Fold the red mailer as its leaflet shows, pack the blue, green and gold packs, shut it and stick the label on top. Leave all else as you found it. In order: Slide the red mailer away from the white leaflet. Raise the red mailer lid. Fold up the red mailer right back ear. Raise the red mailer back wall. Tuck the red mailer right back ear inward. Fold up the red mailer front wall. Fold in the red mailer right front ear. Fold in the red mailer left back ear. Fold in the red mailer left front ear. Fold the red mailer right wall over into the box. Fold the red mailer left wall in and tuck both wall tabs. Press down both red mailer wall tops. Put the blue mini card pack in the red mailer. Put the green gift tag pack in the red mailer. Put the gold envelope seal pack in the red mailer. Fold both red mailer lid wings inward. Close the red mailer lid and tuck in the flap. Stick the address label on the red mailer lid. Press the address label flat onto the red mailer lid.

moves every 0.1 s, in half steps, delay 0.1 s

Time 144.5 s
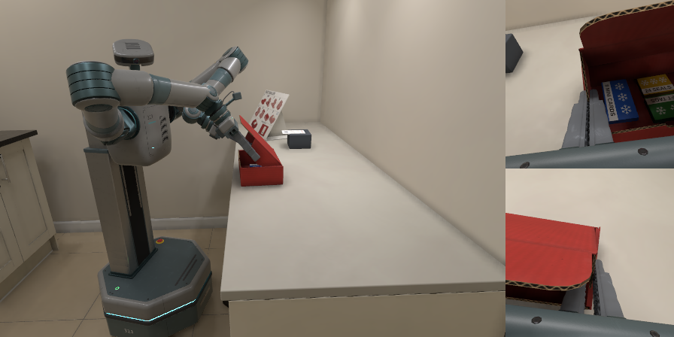C519 R503580497562578502506498400025e406512433 L498582549586552502501502400002e483499604

hold
R497494502
R479474501e481484500
R461450501
R446432500
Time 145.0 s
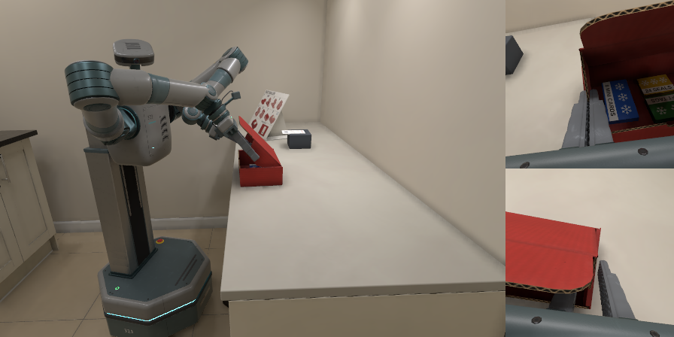C519 R501578497562579502506498400026e405512433 L498583549586551502501502400002e483499603

R446428493
R464438456
R483450422498498501500e431522472
R498450428488482503500e448514480
R502442461478464506503e477494497
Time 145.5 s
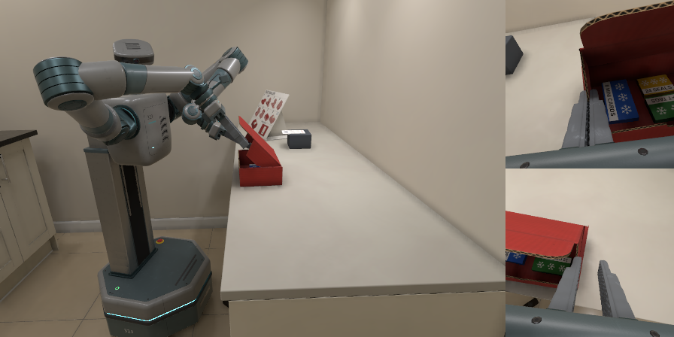C519 R493565488562579502507498400026e392510429 L498583550586551502501502400002e483499603

R504432495469450507500e502476511
R506430510467444508506e513470518
R505436520467444508500e524466523
R507442531467444508509e534462529
R508446544466444509500
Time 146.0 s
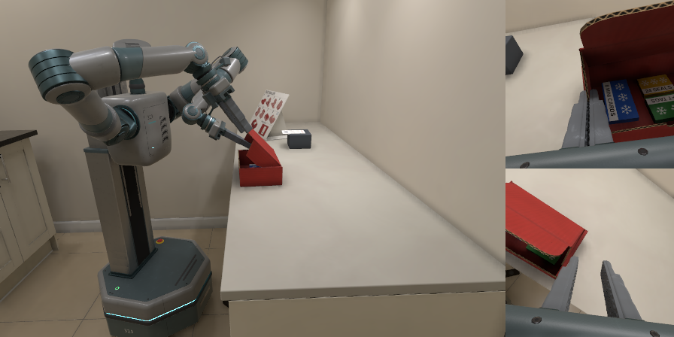C519 R495552487555583507543479412045e390506431 L498583550586551502501502400002e483499603

R510452555465442508507
R514458562466442506500
R515466563467444508504
R519480566467444508500
R522494571467444508504e568468554
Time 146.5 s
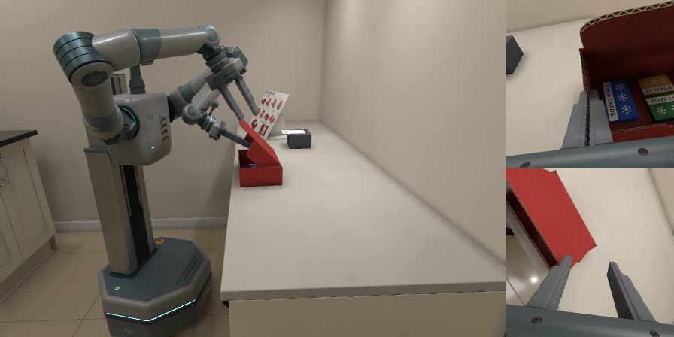C519 R498542498547588507576464446055e401498439 L498583550586551502501502400002e483499603

R523504573467444508500
R523506573467444508503
R524510570469446507500
R521518565473452505500
R503532543482468504500
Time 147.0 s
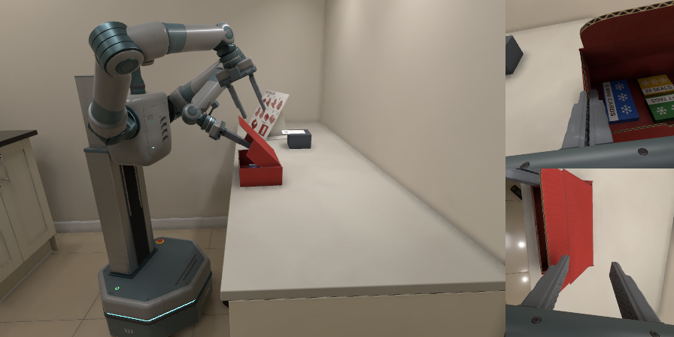C519 R503544513539592503592462491062e415491451 L498583550586551502501502400002e483499603

R481544523
R466550506e492512484
R463552501500498500500
R469554500
R479562501
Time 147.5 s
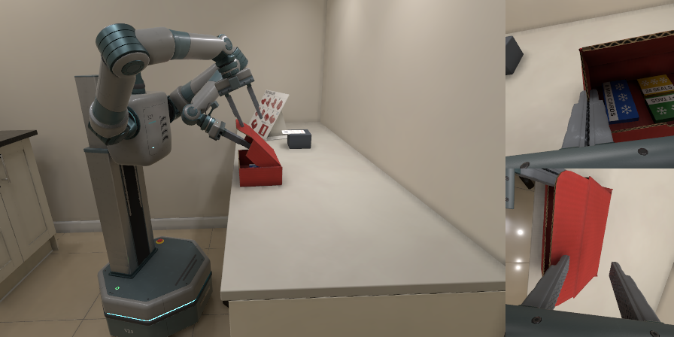C519 R499553517538593502592462503061e419492453 L498583550586550502501502400002e482499602

R496564500
R507562500
R523556503
R532550502e533520508
R530534503
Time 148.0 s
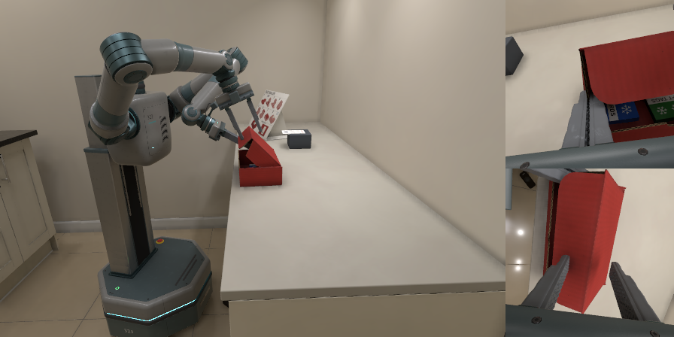C519 R500565517537593502593463504062e421497450 L498583550586550502501502400002e482499602

hold
hold
hold
hold
R487492498
R473482498499498498500
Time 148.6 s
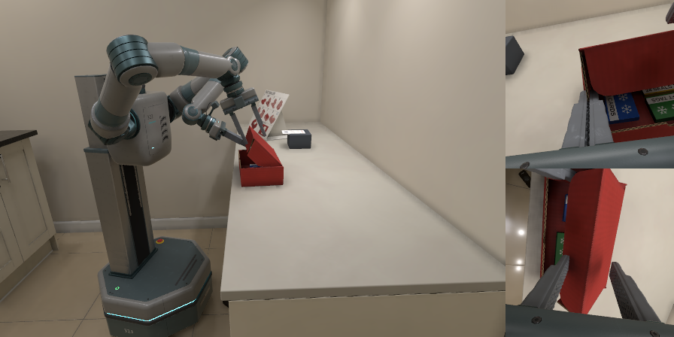C519 R503568517537593502593463504063e424498452 L499583550586551503501503400002e483499602

R463470497
R466464498
R474468500
R485476502 L497500502498502501524
hold
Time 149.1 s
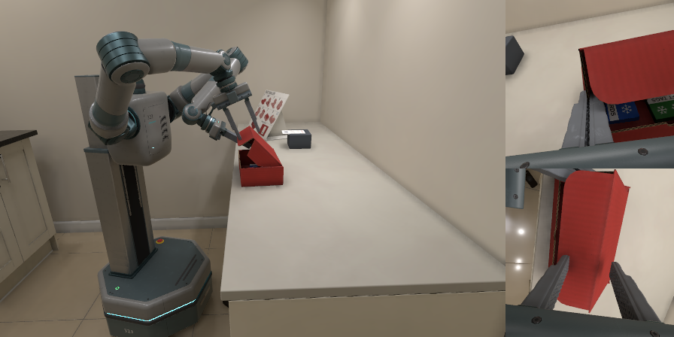C519 R497563516537593502593463505062e419497449 L498583550586551503501503400002e483499603

hold
L499498503500500500500
L495496503
L478486502e471468487
L456472501e452448480
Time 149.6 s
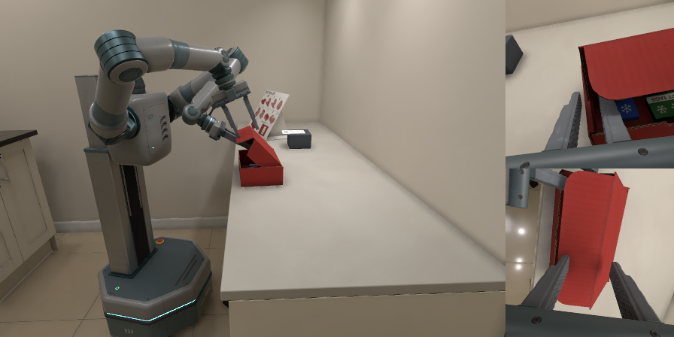C519 R496561516537593502593463505062e418496449 L498583550586551502501503400026e483499603

L440462502e448446476
R497496502 L437460508e461460486
L455462546e479460522
L482466581499500503500e491452566
L531474577489508513500e530468637
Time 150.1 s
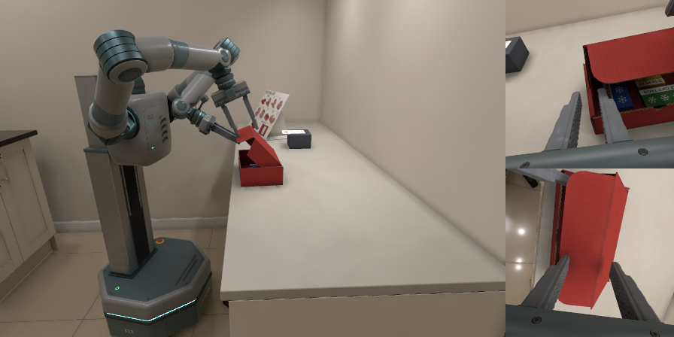C519 R496561516537593502593463505062e418496449 L488576551586551502500503400026e474489600

L577484545480518524497e562500694
L609490513471526534500e581540732
L622490500470530535492e572566740
L622488493468530536500e555584724
L620490485467530534493e540594691
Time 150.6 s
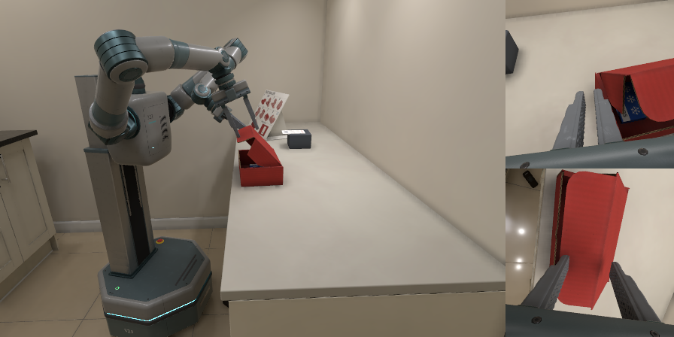C519 R496561517537593502593463505062e418496449 L500573561577563487491491401015e484489639

L608498458467530534500e537596630
L596510427468530531495e538594566
L583522402469528530500e542588512
L571532391471526529500e544586480
L548542386477520524500e543576448
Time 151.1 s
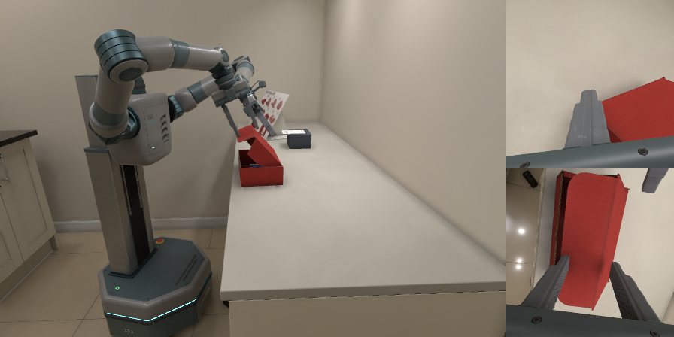C519 R496561517537593502593463505062e418496449 L526574550550574455475462411000e492508664

L522554383482516516500e541570426
L501558391487510510500e533556416
L492556406491508508500
L487548433
R498500501 L486540457
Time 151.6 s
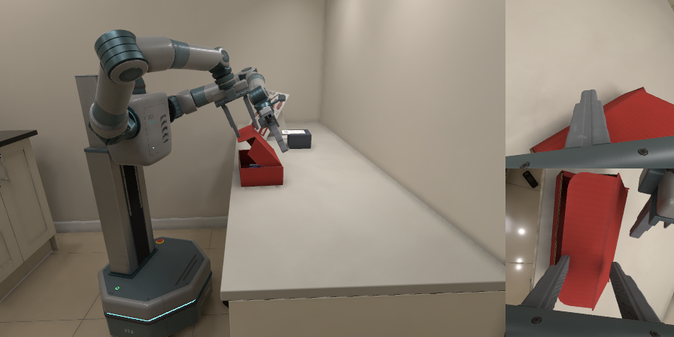C519 R496561517537593502593463505062e418496449 L532585528534573441472448419000e500521651

R498512501 L486524478
R500526500 L491512489
R503538501 L495504496
R507542503e515516498 L497502499
R510544501e517514501
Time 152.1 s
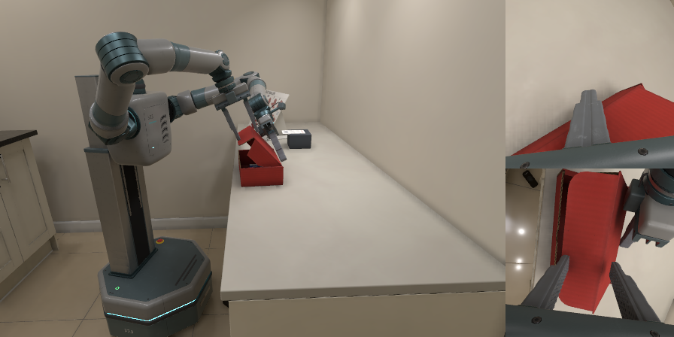C519 R496565517537593502593463505062e419498449 L530590521533573440471447420000e502525646

R511544503
R510542501
R508544502500500500497 L498498501
R503544501
R499544503502500499504 L496498500
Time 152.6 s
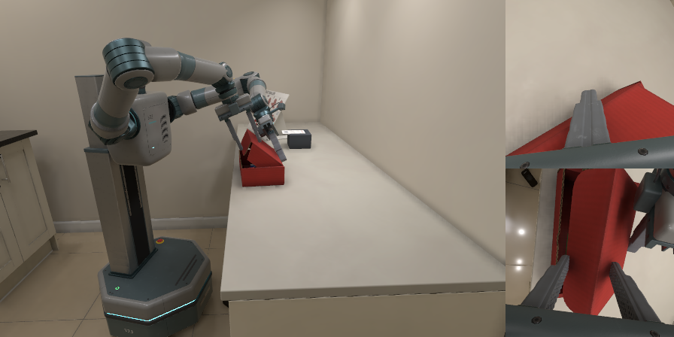C519 R498573517537593502593463505062e422501449 L530590521533572439471447420000e502525646

R497544502501500502500
R499540503500500507500
R501524502498500520500
R500508500498500534500 L496500500
R500496500499500545500
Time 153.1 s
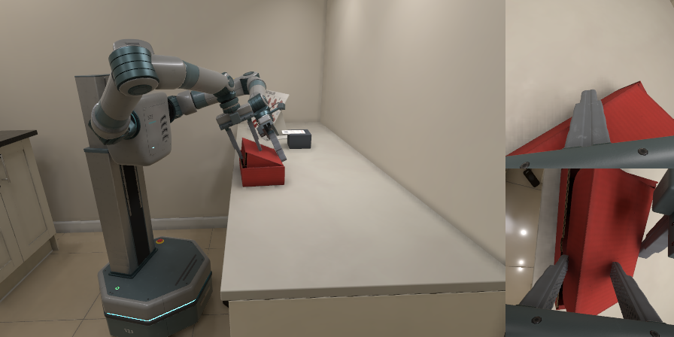C519 R498582517534594502594466505065e425504449 L530590521533572440471447420000e502525646

R498492501499502548507e556498550
R497494502498502543500
R490492504498500532513
R483494503498500520500
R479494501501500509508
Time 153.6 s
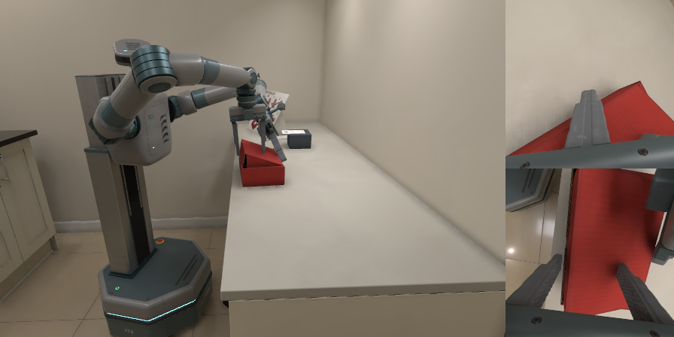C519 R498581517504600500600496505085e435504457 L530591521533572439471447420000e502525646

R478502499
R484510500
R488522500
R494534501
R496536500
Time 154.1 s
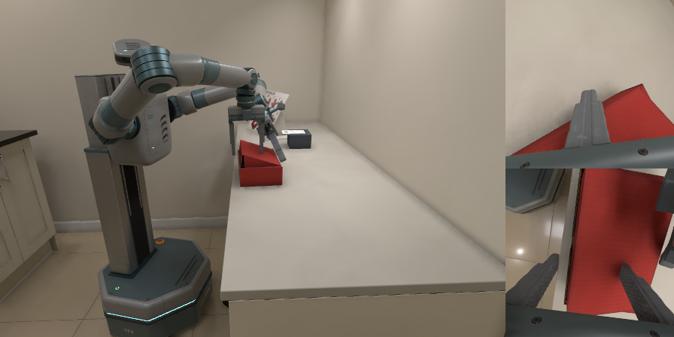C519 R495582516501600501600499505093e435504456 L529590521533572439471447420000e502525646

R498532501
R498526501
R498518501
R498512501
hold
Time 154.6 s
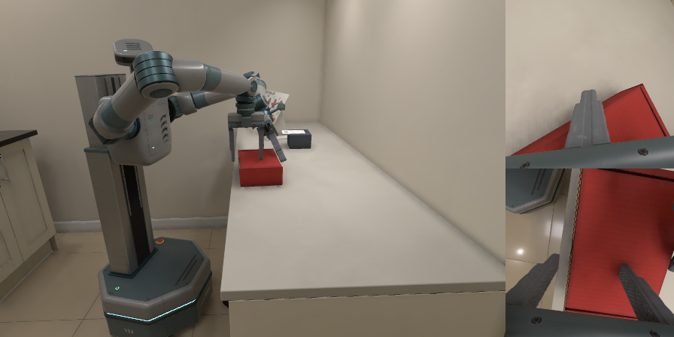C519 R494588516500600501600500504092e436507456 L530591521533573440471447420000e502525646

hold
hold
R498472501e499486510 L506470510
R502442496 L512440523
R521424478508500502500 L512414547504502495500
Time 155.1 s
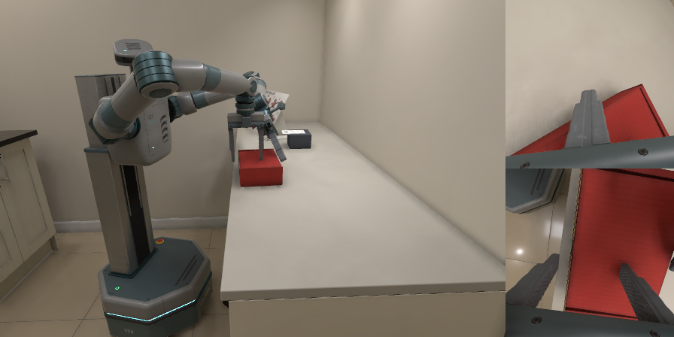C519 R494586516500600501600500504093e436507456 L530589522533573440471447420000e502525646

R538432455517500501497 L503416566511506491510e477446551
R559452428527500502500 L500444589525516483509e475446555
R572468414532500502460 L501478605538524477508e474454553
R576476406533500501460 L503502616546530472500e476462552
R573478413533500501460 L503508620548532468505e475466551
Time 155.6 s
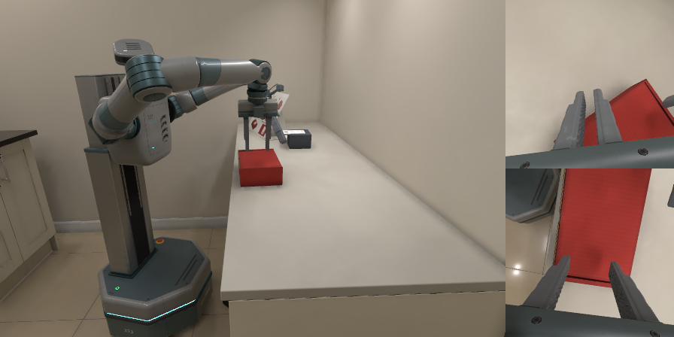C519 R505574504499599517600501505049e432509451 L532576539536577448458463417014e497514657

R550482439523500500460 L504508622548532468500e474466546
R524490471511500498479 L504508622548530468506
L504508622548530468500
L501508621548530468506
L501508621549530470500e472476546
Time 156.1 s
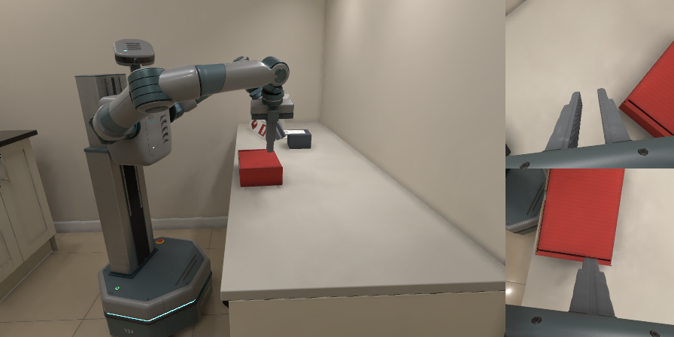C519 R514572494499596529600500505000e434516449 L533579565545583467435505424031e491507668

R498498501 L503508620551530469506e471476544
L505508619550530467500e470480547
L505508619550530467505e470488551
L503508620548530468500e471494555
L503508620548530468506e472506562
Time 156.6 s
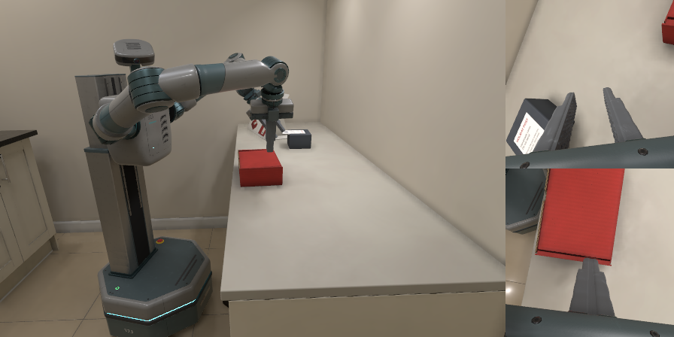C519 R514572494499596529600500505000e434516449 L534581591560578485427547450042e484502680

L503508620548530468500e479536576
L503508620548530468506e484568589
L503508620548530468500e482590600
L504506615547528469500e473588598
L501504579534520479500e478560567
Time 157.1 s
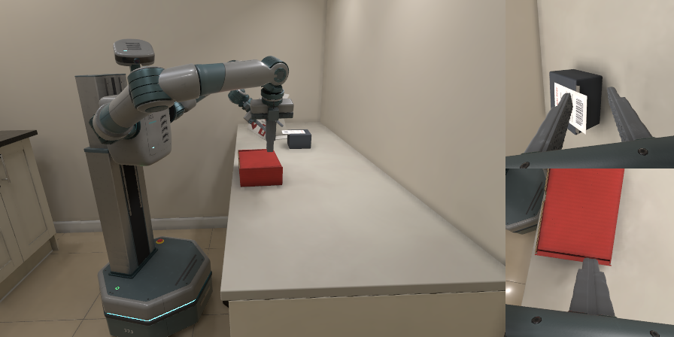C519 R514572494499596529600500505000e434516449 L535582614574567495433573485054e478511698

L499502540
hold
hold
hold
L514496501
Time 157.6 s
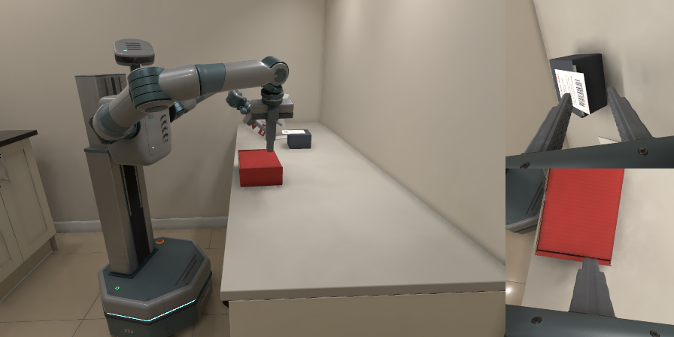C519 R514572494499596529600500505000e434516449 L535583624580560497440580503054e475519707

L529496501499500498500
L539496499499502498500
L542498500
L541498498500502500500
L538498500500502500500e504500495
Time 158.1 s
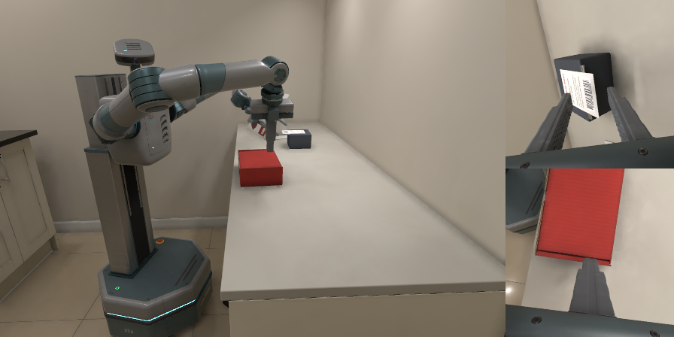C519 R514572494499596529600500505000e434516449 L542583624580560497440580503054e475520707

L526496500
L512496500
hold
L497498499500500500460
L497498499500500500460
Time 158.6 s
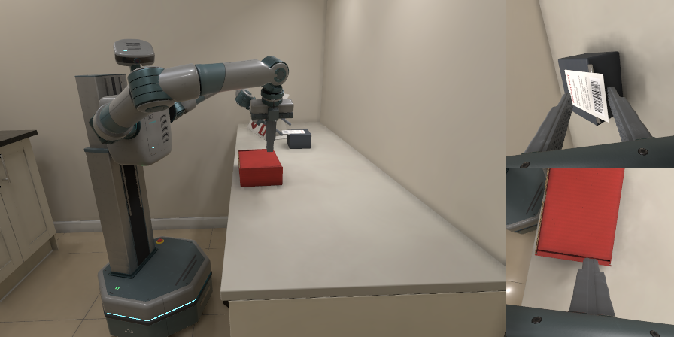C519 R514572494499596529600500505000e434516449 L547583624580560496440580503052e476520707

L500498500500500500463
hold
hold
hold
hold
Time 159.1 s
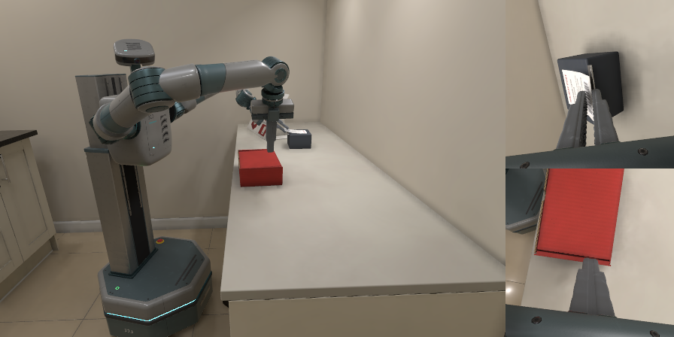C519 R514572494499596529600500505000e434516449 L547583624580560496440580503000e476520707

hold
hold
hold
L493482500
L493460500
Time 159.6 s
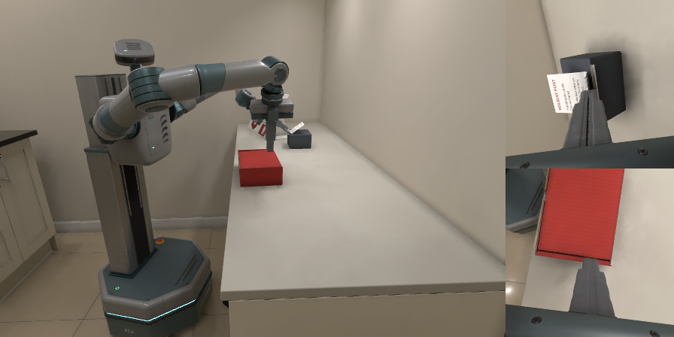C519 R514572494499596529600500505000e434516449 L547582624580559496441580503000e476520707

L496430500
L496414498e479458501
L493406488e482450490
L486408469e492442472
L474428438e511438444
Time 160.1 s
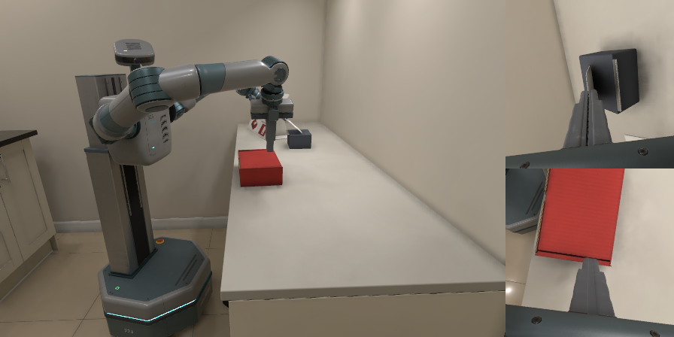C519 R514572494499596529600500505000e434516449 L546567623580560496440580503000e472513707

L463450408500498500500e530434411
L454474390e542438388
L451488382502496499500e547444373
L450498383e543452368
L450502380499496498500e539458361
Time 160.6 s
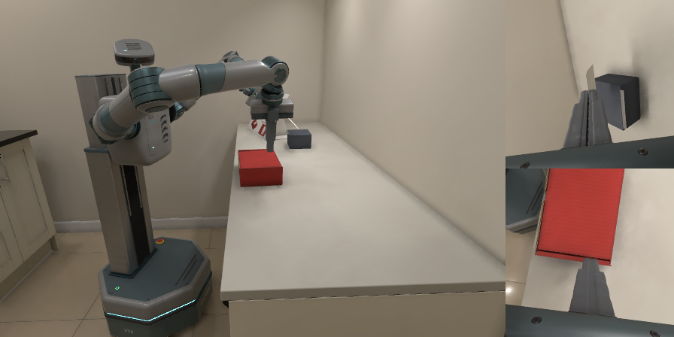C519 R514572494499596529600500505000e434516449 L538559603580560498440580502000e477499690

L450504383e532464361
L449504381e527470359
L450504383500498500500e519476359
L450504383500498500500e514482358
L450504383500496500500e507488358
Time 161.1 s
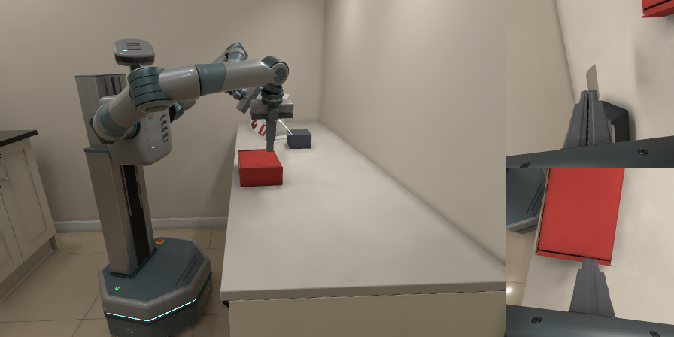C519 R514572494499596529600500505000e434516449 L528560577580560499440580501000e483491660

L450504383e499492360
L450504383500498500500e494496363
L451502385500498500500e489500366
L451502385e483504369
L451502385498498501500e477510371
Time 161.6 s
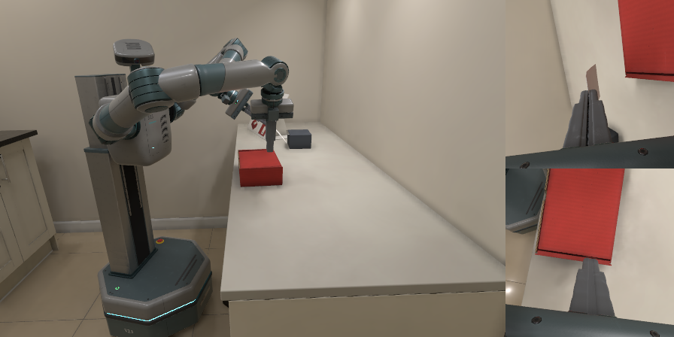C519 R514572494499596529600500505000e434516449 L518561551580560502440580500000e483488629

L451502385498498501500
L451502385497498499500
L451504385499498498500
L452506391499498498500
L465504423
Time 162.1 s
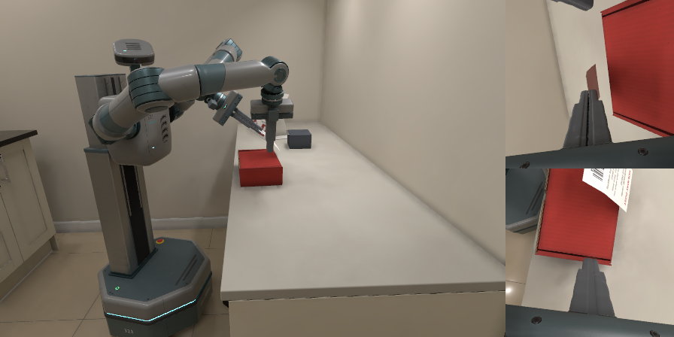C519 R514572494499596529600500505000e434516449 L507562525580560503440580498000e476490602

L481500462
hold
hold
hold
L498498501500500500500
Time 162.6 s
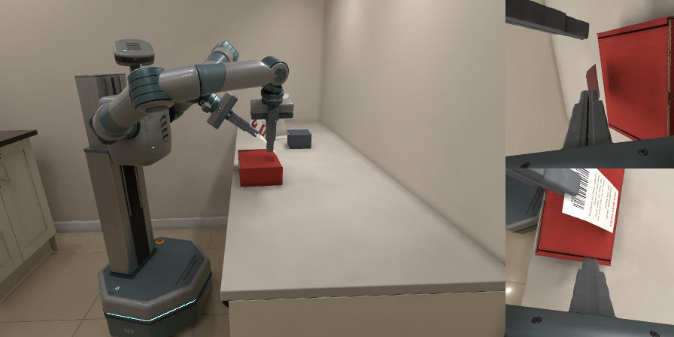C519 R514572494499596529600500505000e434516449 L504563518580560503440580497000e473493592

hold
R499500510 L496510500
R500506523 L491530496
R503510536 L481548495
R503512540 L469554495
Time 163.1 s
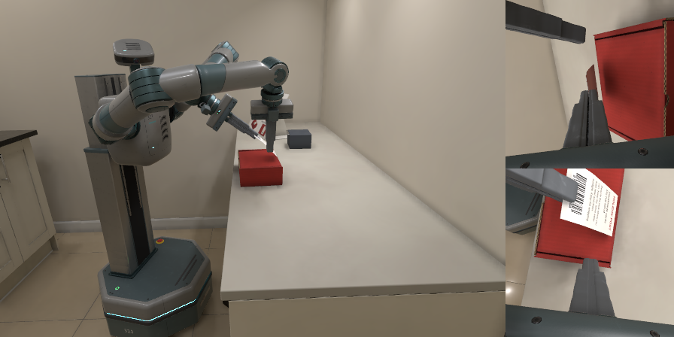C519 R514572496499596529600500505000e434516449 L503566517580560503440580498000e473494591

R503512543 L461554498
R500512542 L462554500
R500512542 L471550502
R503514543 L485546502
R502518553 L494536501e501518486
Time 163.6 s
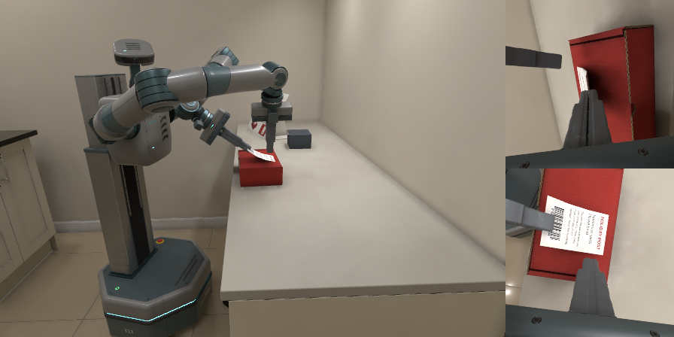C519 R515576504499596529600500505000e437516451 L497578516580560503440580498000e472499585

R499528567e522502521 L499526503
R494536574 L498516504
R490542572 L498506504
R491542555
R494536532
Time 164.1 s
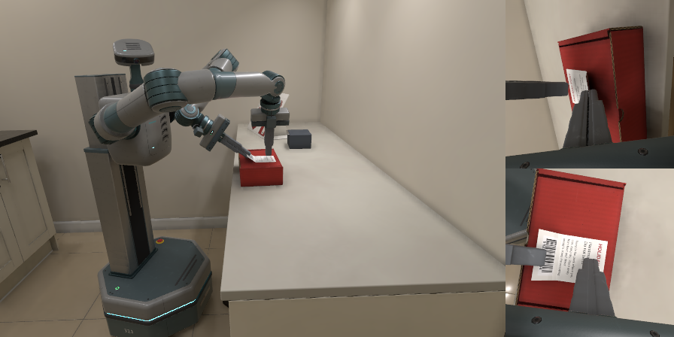C519 R514583518499596529600500505000e441517455 L496583516580560503440580497000e472502583

R497524514
hold
L498498501500500500510
L498498501500500500508
hold
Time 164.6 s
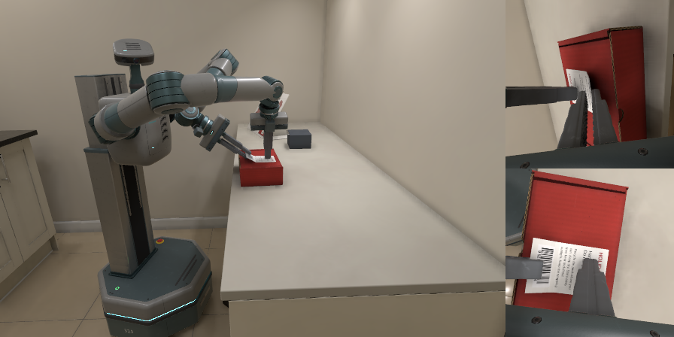C519 R514586520499596529600499505000e442518456 L496583516580560504440580498010e472502582

hold
L494494501500500500506
L487488501
L471480506499500503500
L454472514500500507500
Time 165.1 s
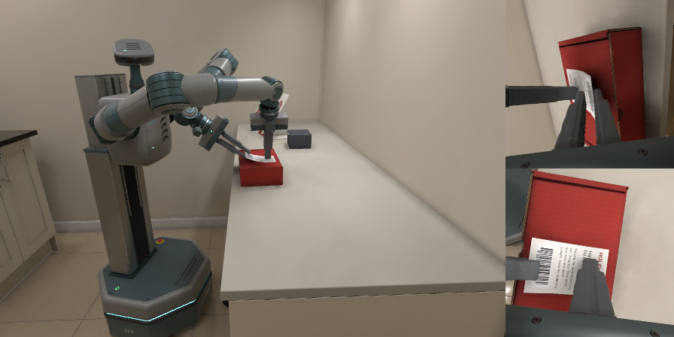C519 R514586520499596529600499505000e442518456 L495582516580560504440580498013e472501582

L436468530499500517500
R498504504 L418468550499500529500
R492496502 L424470563499500533508
R482482502 L450474564499500529500
R463478501 L476478557498500520509
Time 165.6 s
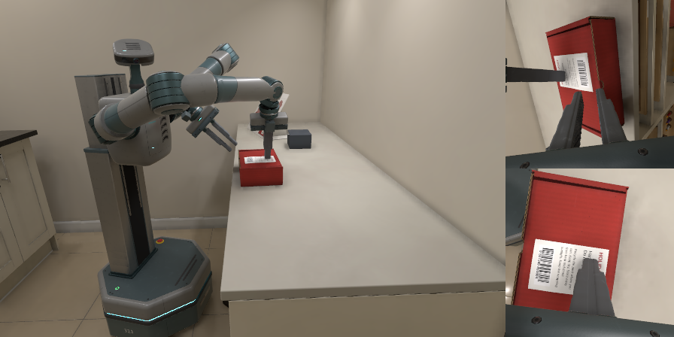C519 R513586520499596529600500505000e442518456 L481576524569572503428569497021e473496589

R443484499 L492480552499500514500
R442504498 L495480550501498513508
R461520498 L497480549501498513500
R484520500e497506495 L497480549499498514508
L500480549499500514500
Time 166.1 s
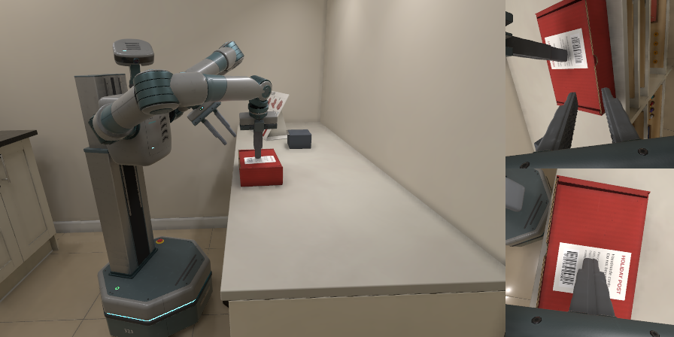C519 R504586520499596529600499505000e437517450 L479571535561580502421561497046e478493602

R493494504 L498478550499500514508
R486480504 L498478550500500512500
R468476501 L497480549500500512508
R445484498 L494478548500500512500
R441504499 L494478548499500514509
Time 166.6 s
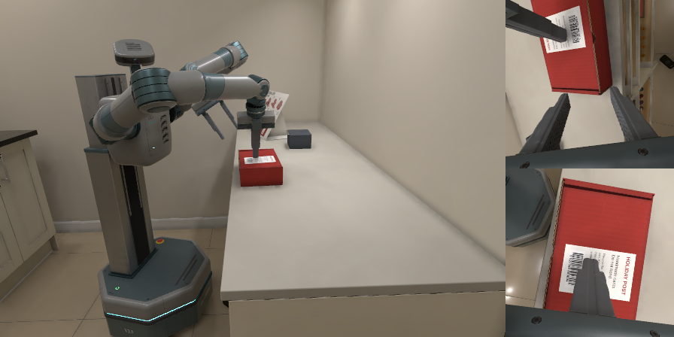C519 R501584520499596529600500505000e435516450 L479567545552585502415552497062e483492615

R459520502 L495478550499500514500
R483524503 L499484540500498512500
R497518502 L501490528
hold
R498506501
